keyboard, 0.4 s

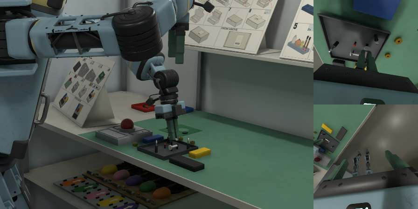R 55 190 1355, 0 100 0, 13 0 -99, 110. L 74 537 1748, 16 97 -16, 73 -1 68, 6. Base. Camera 1362, 0 23 97, 100 -2 0

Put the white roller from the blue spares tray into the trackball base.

L> f9 x6
